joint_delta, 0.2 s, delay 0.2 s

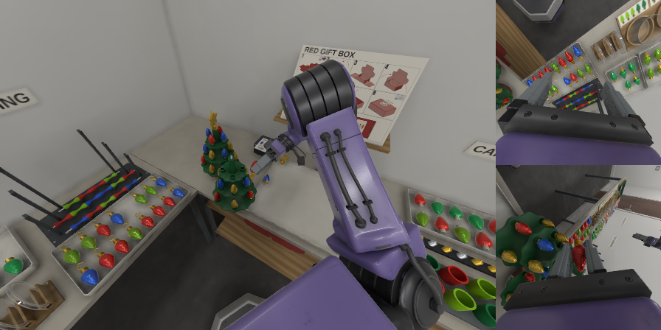R joints 134 -3 -33 100 108 -121 -46, 462 -252 270, -6 86 -51, -43 44 79, 28. L joints 168 44 16 89 -10 -110 34, 475 401 424, 0 0 -100, 21 98 0, 94. Torso joints 754. Base. Head -28 46. Camera 121 -38 711, 61 -33 -72, -47 -88 0

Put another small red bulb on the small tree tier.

R484407467446501523220495 L500500500499501499500500 B500500500 E500499
